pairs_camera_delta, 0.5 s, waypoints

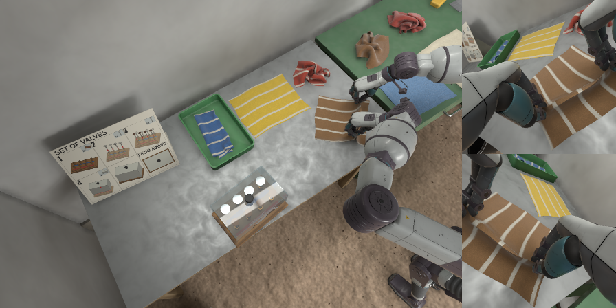R 594 -254 1419, 7 43 90, -98 -13 13, 0, tips 21 48 154, 31 63 155, 6 61 155. L 547 -99 1335, 6 41 91, 93 30 -20, 0, tips 22 -46 153, 30 -64 155, 6 -60 152. Base. Camera 1268, -6 -42 -91

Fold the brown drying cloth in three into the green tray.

R: position x=-11 y=-23 z=-43 rotation rx=+0.2 ry=-1.5 rz=+0.3 thumb thumb_x=+4 thumb_y=+33 thumb_z=-14 index index_x=-2 index_y=-21 index_z=-10 middle middle_x=+1 middle_y=-11 middle_z=-6 | L: position x=-10 y=-20 z=-36 rotation rx=+0.5 ry=-2.1 rz=+0.3 thumb thumb_x=+3 thumb_y=-30 thumb_z=-13 index index_x=-2 index_y=+22 index_z=-10 middle middle_x=+0 middle_y=+5 middle_z=-3 | base forward=+0 left=+0 turn_left=+0.0
